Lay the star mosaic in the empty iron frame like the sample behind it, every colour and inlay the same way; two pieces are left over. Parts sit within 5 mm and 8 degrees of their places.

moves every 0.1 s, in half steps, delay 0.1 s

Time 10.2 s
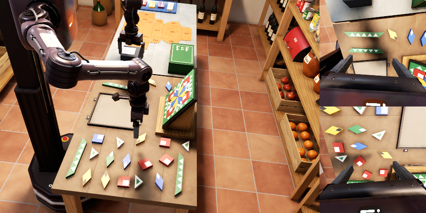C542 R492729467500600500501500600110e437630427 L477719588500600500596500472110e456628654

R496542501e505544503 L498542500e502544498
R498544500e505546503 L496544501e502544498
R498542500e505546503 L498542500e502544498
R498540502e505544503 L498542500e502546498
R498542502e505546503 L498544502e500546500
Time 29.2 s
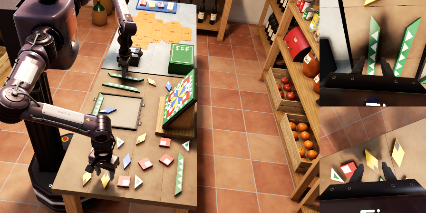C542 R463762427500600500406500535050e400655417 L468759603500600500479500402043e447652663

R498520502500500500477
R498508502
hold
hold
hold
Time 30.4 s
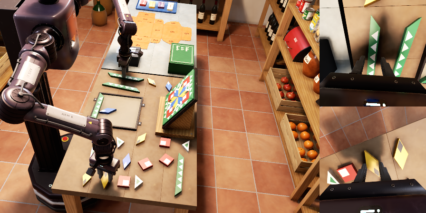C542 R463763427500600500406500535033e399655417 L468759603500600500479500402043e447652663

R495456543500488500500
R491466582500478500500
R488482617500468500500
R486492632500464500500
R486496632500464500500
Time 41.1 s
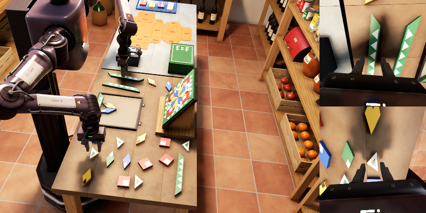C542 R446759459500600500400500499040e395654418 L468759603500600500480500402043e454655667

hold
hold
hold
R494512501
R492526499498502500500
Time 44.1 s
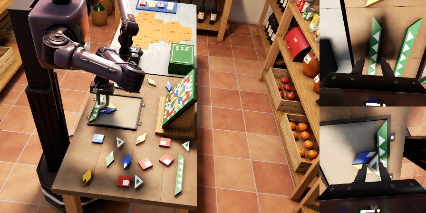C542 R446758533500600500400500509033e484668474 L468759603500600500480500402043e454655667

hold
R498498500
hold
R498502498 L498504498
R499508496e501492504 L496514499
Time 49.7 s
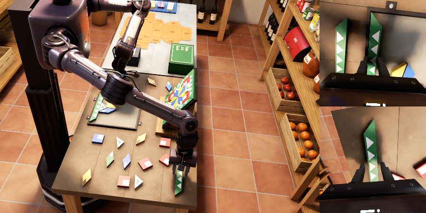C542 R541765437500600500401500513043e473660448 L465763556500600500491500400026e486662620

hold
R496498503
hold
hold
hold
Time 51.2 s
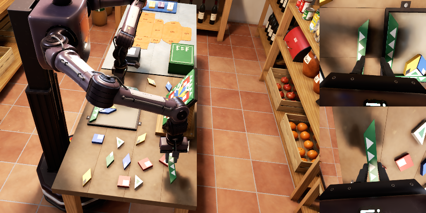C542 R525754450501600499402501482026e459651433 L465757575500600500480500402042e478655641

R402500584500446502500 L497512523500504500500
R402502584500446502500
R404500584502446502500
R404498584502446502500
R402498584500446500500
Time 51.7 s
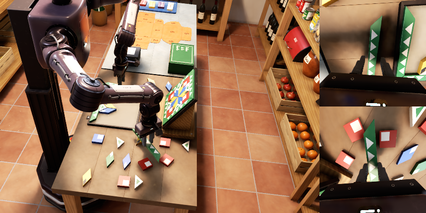C542 R499754473500600500424500435026e451651428 L465759579500600500477500403042e477656644

R404498584500446500500e518500511
R404498584500446502500e532496521
R404500584500446502500
R404504584500446500500
R411506579500450500500
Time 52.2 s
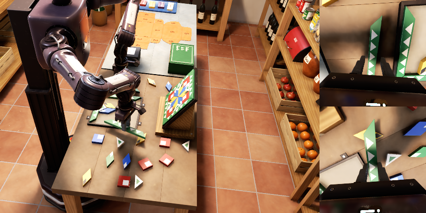C542 R473755496500600500466500406026e460652434 L465759580500600500477500403042e477656644

R432512559500462500500
R459516535500478500500
R482510515500490502500
R494502503
hold
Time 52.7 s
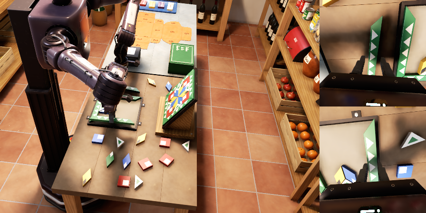C542 R461758507500600500491500400026e468656442 L465759580500600500477500403042e477656644

hold
R500502500 L498508500
R502508500 L500516502
R502512500502502498500 L500518500
R500514500 L498514500
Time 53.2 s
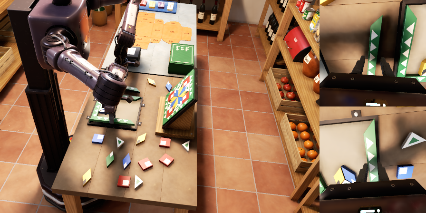C542 R461759507500600500491500400026e468657441 L465761580500600500477500403042e477658644

R498514500500500500500 L498512500
R498512500 L498510500
R498508500 L498508500
R498506498500500500510 L498504500500500498477
R498502498500500500506
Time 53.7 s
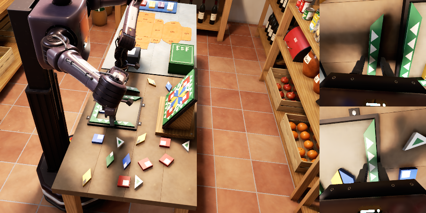C542 R461763507501600500490500400026e468659441 L465764580500600500477500403042e477659643

L498500500
R498500498
hold
hold
R498496500 L498496500
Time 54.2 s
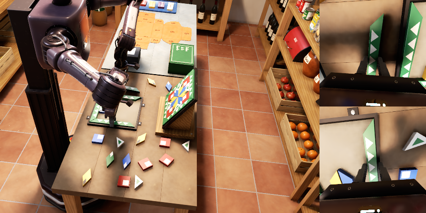C542 R461763506500600500490500400032e468659441 L465765580501600500477500403026e477660643

R498486500 L498484500e502484500
R498474498500502500518 L500468498
R493468483500508500500 L502458490500490500500
R488468461500518500500 L508456474500476500500
R483478428500532500500 L519466453500456500500
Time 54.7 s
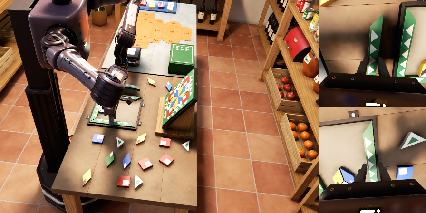C542 R460758504500600500486500401043e462655436 L466758578500600500483500401026e478655642

R476492398500544500500e369486411 L527480437500440500500
R475500391500548500500e346492419 L528490431500434500500
R476500396500548500500 L528496433500436500500
R474500399500548500500 L528498435500436500500e522504436
R472500395500550500500e318520488 L530498435500432498500e521490428
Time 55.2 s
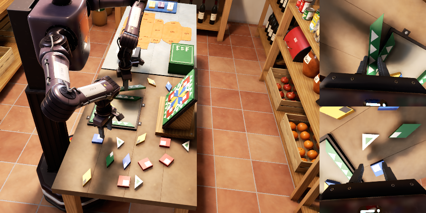C542 R455756477500600501447501415050e418656417 L473754561500600500538500408026e485657626

R470500387498552500500e340504511 L532498430498430498500e520498430
R469500377498554500500e362496525 L533498426498426500500e512506431
R472498375498558500500e386498532 L535498424500422500500e512498421
R472500373498558500500e414500532 L536502421500422498500e506506418
R471506379500554500500e441502527 L533508424498424498500e500522433
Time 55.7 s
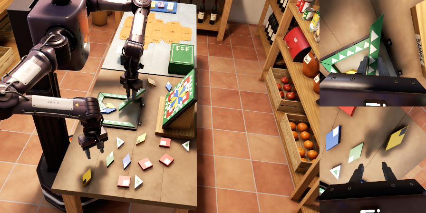C542 R447756444500600500412501453050e381656423 L483754540500600501589500454026e488657605

R478512410500542500500e470504515 L524512444498442500500
R486514448498526500500 L515514467500466500500
R493508479498512500500 L506508489500484498500
hold
hold
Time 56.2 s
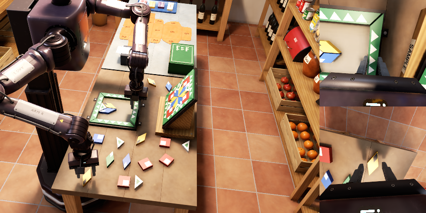C542 R443759426500600501402500479050e377656426 L488758529500600501600500491026e487661597

L498498502
R498500500
hold
R498504502 L498502502
R498510502 L498508502
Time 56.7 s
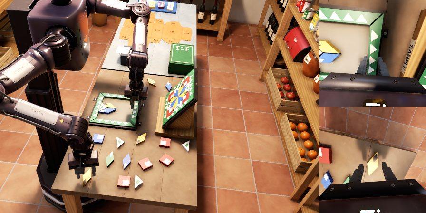C542 R443759426500600500402500479050e377656425 L488758529500600500600500491026e487662597

R498516502 L496512503
R500516502 L498512502
R498512502 L498512502
R498510502 L498512502
R498508502 L498510502
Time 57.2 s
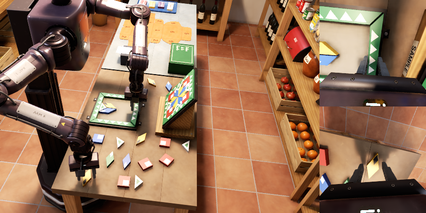C542 R443764426500600500402500479050e379656424 L488762529500600500600500491026e487664597

R498506502 L500508502
R498502502498500500477 L500504502500500502510
L500500502500500502506
hold
hold
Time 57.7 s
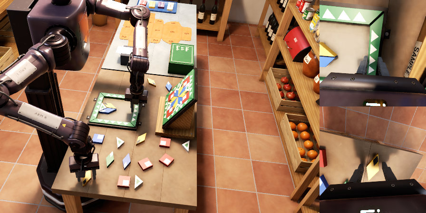C542 R443765426500600500402500479046e380656424 L488763529499600501600501491035e487665596

hold
hold
R498490502 L498492502
R498474502 L498480502
R504462510 L500470512500498498518
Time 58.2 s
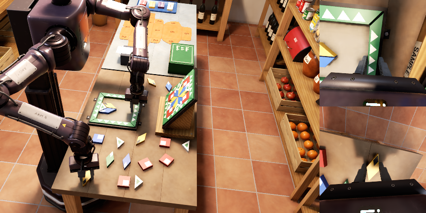C542 R443764426500600500402500478033e379656424 L488762529499600501600501490032e487664597

R510456527500502500500e496504501 L505464530500496498500
R521460559500506500500e517510493 L517470560498494500500
R539474595500510500500e555498473 L533484596500490500500
R545486619500512500500e591490464 L546496612500486500500
R542496627500512500500 L556500611500486502500
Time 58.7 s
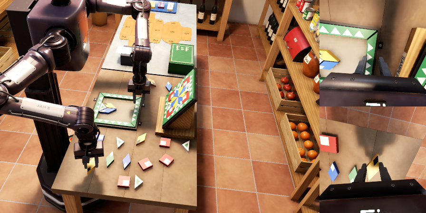C542 R450755442500600499401500484033e389656420 L494756545500600500600500497046e487659616

R534500626502512500500 L562500600500486502500
R528498625502512500500 L568498589500486500500
R519498625502514500500 L575498579500486498500e488484540
R516498627500514500500 L584498572500486500500
R510498630500512500500 L595498562500486500500
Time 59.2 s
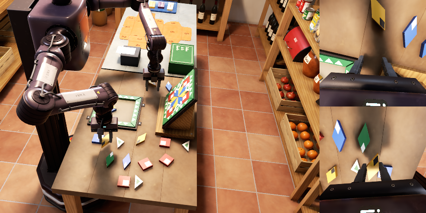C542 R458755476500600500400500495033e430656419 L513756570500600500599500510050e483656630

R504498633500512500500e682512579 L603500553500486500500
R498500630502514500500e664512604 L608500542502486498500
R492504629502514500500 L610502533502486498500e520510430
R489508611500510500500 L599508523500488500500e518514410
R488512579500506500500e569518591 L575510511500492498500
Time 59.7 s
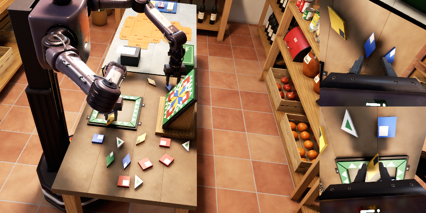C542 R459756511500600500400500507033e472661447 L543757582499600500597501524050e487657617

R491514546502504500500e532512552 L541512504502494498500
R495508517 L512504500
L498498500500500498500
hold
R498498502
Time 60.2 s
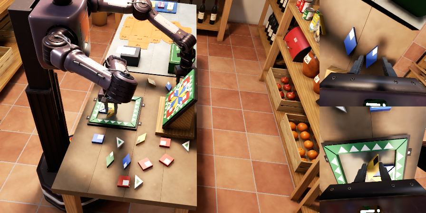C542 R458758520500600500400500509033e476663454 L551759583500600500596500527050e487660610

hold
hold
hold
L494498499
hold
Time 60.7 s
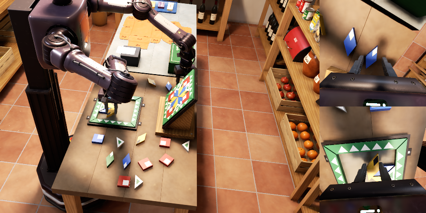C542 R458758520500600500400500509033e477663454 L551759583500600500596500527050e487660611

hold
hold
R500502498500504500500
R500508498500506500500
R500512498
R498514500
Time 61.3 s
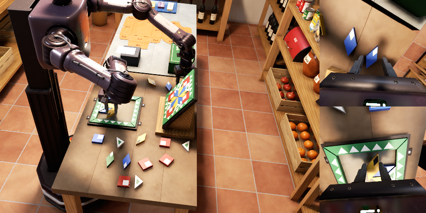C542 R458759519500600500401500512033e476664454 L551759583500600500596500527050e487660611

R496516501500498500500
R494518501500494500510
R496510501500496500507
R498502500
hold
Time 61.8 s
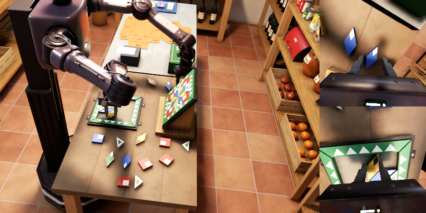C542 R458763519500600500400500509034e476666454 L551759583500600500596500527050e487660611

hold
hold
R498496500
R498486500
R498476498500500500510
R502468486500498500500
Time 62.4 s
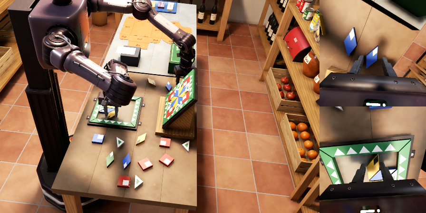C542 R458761519500600500400500509040e476665453 L551759583500600500596500527050e487660611

R509466466500494500500
R524478432500490498500
R533492402500486500500e415462398
R537498387500484500500
R539498387500484500500
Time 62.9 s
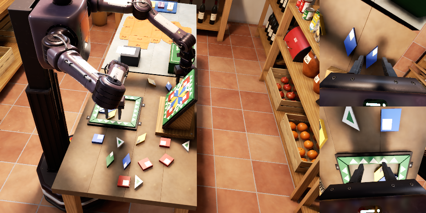C542 R464756502500600500400500501050e458656432 L551759583500600500596500527050e487660611

R537498387498484500500
R537498389498484500500
R537498389498484498500
R539500389500484498500
R537502389500484500500
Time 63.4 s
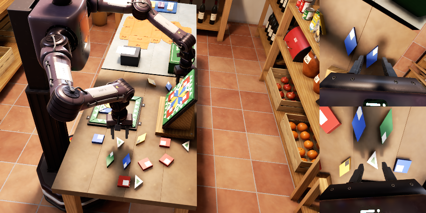C542 R475756471500600500401500486050e430655419 L551759583500600500596500527050e487660610

R536504395498486500500
R528510423498488498500
R515514453
R505510479498496500500
hold
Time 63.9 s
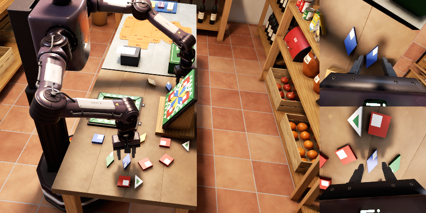C542 R482759449500600500403500477050e425655418 L551759583500600500596500527050e487660611

R498498502
hold
hold
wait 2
R499498504
hold
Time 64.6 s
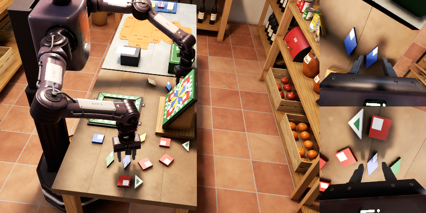C542 R482759449500600499403500476050e425655418 L551759583500600500596500527050e487660611

hold
hold
R498512502
R498526502
R498528502502500498500
R498520502502500498477
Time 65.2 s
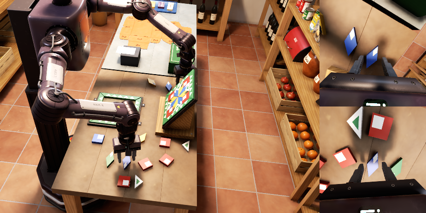C542 R482763449500600500403500476050e427656418 L551759583500600500596500527050e487660611

R498508500
hold
hold
hold
hold
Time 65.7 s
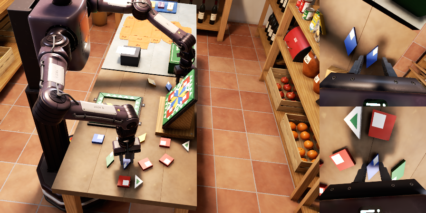C542 R483765449501600500403501476033e427656418 L551759583500600500596500527050e487660611

R498496502
R498482502
R497468505
R495458517500498500500
R490456538500494500500
R483468571498488500500
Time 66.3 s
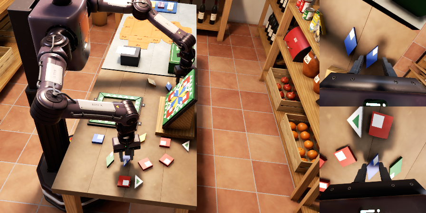C542 R482758452501600500403501475033e424655418 L551759582500600500596500527050e487660611

R477482601498482500500e558492511
R475492613500478500500e576488519
R475496613502478500500e585492525
R473498613500480502500e593502538
R473498613500480502500e602508547
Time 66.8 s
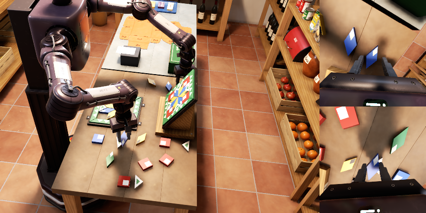C542 R476755479501600500409501458033e444654424 L551759583500600500596500527050e487660611

R473498613500478500500e607506564
R475500613500478500500e607510575
R475502615502480500500e599516588
R474506609502480500500e586520598
R480512582500484500500e563520577
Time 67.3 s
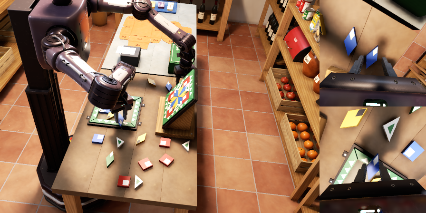C542 R470755510500600500419500441033e471657446 L551759583500600500596500527050e487660611

R488516551500490500500e535520555
R493510521e514510524
hold
R498498500
hold
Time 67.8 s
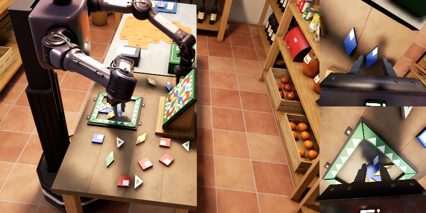C542 R468758519500600500423500436033e476660453 L551759583500600500596500527050e487660611

R498500500
R500504498
R500508498
R500510498
R498514500
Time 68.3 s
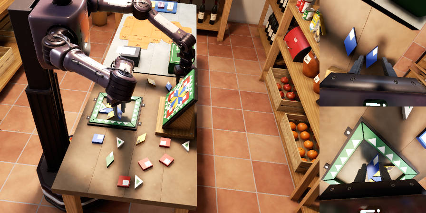C542 R468759519500600500423500436033e476661453 L551759583500600500596500527050e487660611

R496516501
R496518501500500500510
R496510501500500500507
R498502500
hold
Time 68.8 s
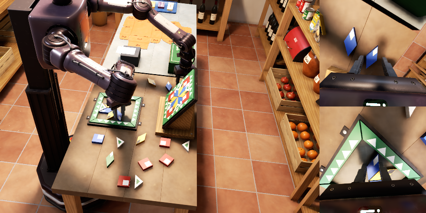C542 R467763519500600500423500436040e476663453 L551759583500600500596500527050e487660611

R498496500
R498486500
R500474498500502500510
R508466489500510500500
R520466473500520500500
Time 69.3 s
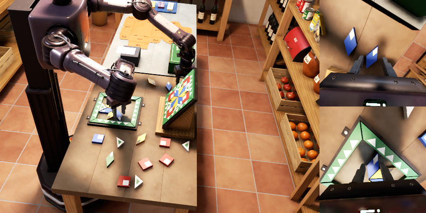C542 R468759519500600500422500437040e475660451 L551759583500600500596500527050e487660611

R542480445500536500500
R563492421500552500500
R571498410500560500500e444484438
R571500408500560500500e447488447
R569502410500560498500e456492462
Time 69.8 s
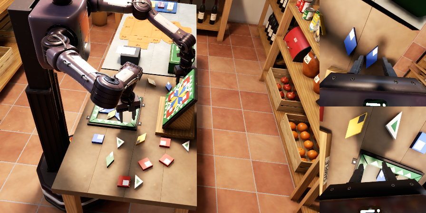C542 R483756500500600500403500475050e461656435 L551759583500600500596500527050e487660610

R568504415500558498500
R551510435500542500500
R528516461498526500500
R512510486
hold
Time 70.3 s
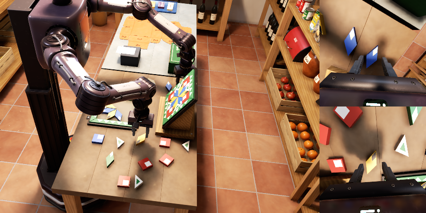C542 R497759482500600500401500515050e456656431 L551759582500600500596500527050e487660611

R498498502500500498500 L494498503
hold
R496498501500500500500
R498502502
R498514502
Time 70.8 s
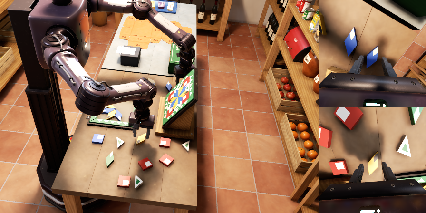C542 R497759482500600500401500515050e456656431 L551759583500600500596500527050e487660611

R497526505
R496526503
R498518502500500500477
R498508500
hold
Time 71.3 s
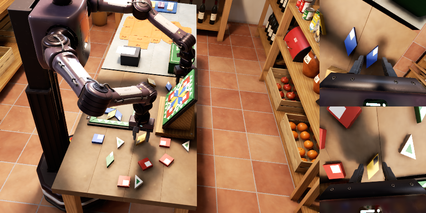C542 R497765483500600500401500515050e457659432 L551759583500600500596500527050e487660611

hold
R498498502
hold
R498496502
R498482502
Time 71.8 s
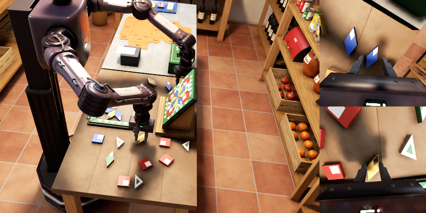C542 R497765482500600500401500515033e457659432 L551759583500600500596500527050e487660611

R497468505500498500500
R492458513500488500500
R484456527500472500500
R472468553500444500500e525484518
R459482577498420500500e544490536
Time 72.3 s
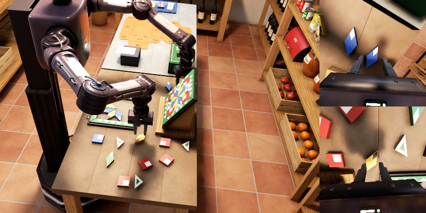C542 R494755489500600500400500492027e458655432 L551759582500600500596500527050e487660611

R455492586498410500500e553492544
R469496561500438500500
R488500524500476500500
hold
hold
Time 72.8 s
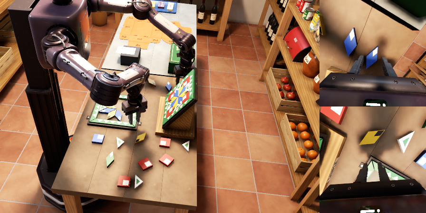C542 R487755501500600499414500449027e465654439 L551759583500600500596500527050e487660611

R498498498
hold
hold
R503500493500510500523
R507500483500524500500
